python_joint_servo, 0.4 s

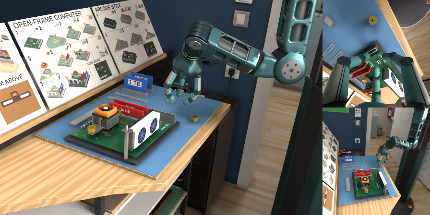R joints 4 -10 122 -46 -101 -99, 335 -107 125, 13 -9 -99, 10 99 -8, 36, tips 0 -26 152, 22 13 153, -23 13 152. Torso joints 825. Base. Camera 478 946 563, -8 -91 -41, -100 5 7
arm.servo_j([0.069, -0.172, 2.126, -0.799, -1.755, -1.729])
arm.gripper.move(0.036)
arm.move_thumb(0.000, -0.026, 0.152)
arm.move_index(0.022, 0.013, 0.153)
arm.move_middle(-0.023, 0.013, 0.152)
torso.move(0.825)
base.move(0.000, 0.000, 0.000)

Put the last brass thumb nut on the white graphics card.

arm.servo_j([0.302, -0.167, 2.046, -0.754, -1.808, -1.676])
arm.move_thumb(0.000, -0.027, 0.153)
arm.move_index(0.023, 0.013, 0.153)
arm.move_middle(-0.023, 0.014, 0.152)
